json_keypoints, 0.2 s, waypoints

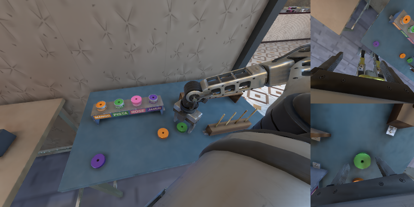R 277 -331 32, 0 0 -100, -99 -10 0, 77. L 357 188 351, 0 0 -100, 0 -100 0, 110. Base. Head -35 46. Camera 106 -46 494, 57 -40 -72, -57 -82 0
{"right": {"points": [277.3, -331.6, 151.5, 325.3, -326.4, 31.4, 228.6, -336.3, 31.7]}, "left": {"points": [357.1, 188.1, 471.4, 357.1, 123.0, 351.4, 357.0, 253.0, 351.3]}, "base": [0.0, 0.0, 0.000], "head": [-0.612, 0.801]}

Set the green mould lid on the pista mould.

{"right": {"points": [276.6, -331.0, 135.2, 305.1, -328.1, 15.2, 248.1, -334.2, 15.2]}, "left": {"points": [357.2, 188.2, 471.3, 357.2, 123.2, 351.4, 357.0, 253.2, 351.3]}, "base": [-0.5, 0.0, 0.000], "head": [-0.602, 0.798]}
